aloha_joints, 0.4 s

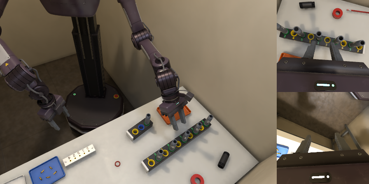R joints 63 14 -81 62 -65 -17 59, 548 1 36, 8 23 -97, -94 34 0, 66. L joints 16 24 13 84 -11 -74 -141, 598 516 135, 42 38 -82, 68 -74 0, 40. Torso joints 816. Camera 1006 301 820, -64 5 -77, -1 100 7
[0.277, 0.415, 0.226, 1.464, -0.187, -1.284, -2.456, 0.36, 1.098, 0.244, -1.410, 1.084, -1.143, -0.300, 1.025, 0.60, 0.816]

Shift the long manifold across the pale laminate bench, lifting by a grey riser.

[0.272, 0.439, 0.215, 1.453, -0.153, -1.288, -2.424, 0.36, 1.098, 0.245, -1.410, 1.084, -1.143, -0.299, 1.024, 0.60, 0.816]
